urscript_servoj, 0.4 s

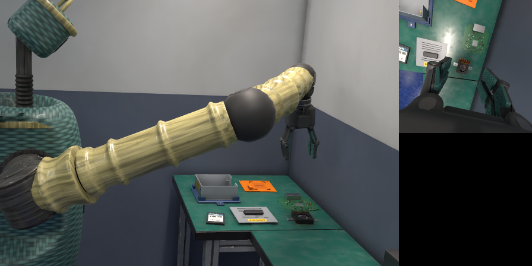R joints 116 18 78 78 111 85 -25, 841 51 1006, 11 7 -99, 99 -14 10, 69. Torso joints 442. Base. Camera 146 -1425 1430, 24 94 -23, 97 -23 6
servoj([2.0264, 0.3158, 1.3539, 1.3554, 1.9460, 1.4853, -0.4353])
rq_move(99)
set_torso([0.442])
set_base([0.000, 0.000, 0.0000])

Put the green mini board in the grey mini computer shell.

servoj([1.9299, 0.1456, 1.3222, 1.1483, 1.9487, 1.5173, -0.5318])
set_base([0.000, 0.000, 0.0003])
